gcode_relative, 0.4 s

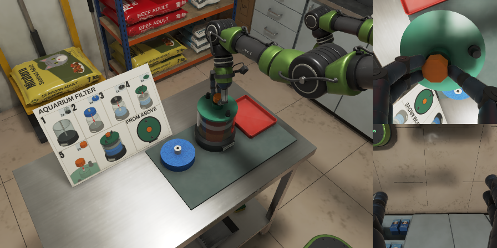R 606 -311 138, 0 0 -100, 100 0 0, 126, tips 0 -75 146, 12 74 147, -12 74 147. L 704 171 226, 15 -8 -99, -87 46 -17, 28, tips 0 25 145, 12 -21 146, -12 -21 146. Base. Camera 165 779 966, 51 -44 -74, -65 -76 0

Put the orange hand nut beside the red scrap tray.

T2 G91 G1 X-0.7 Y0.4 Z5.5 A-0.1 B-0.2 C-6.4 S13.3
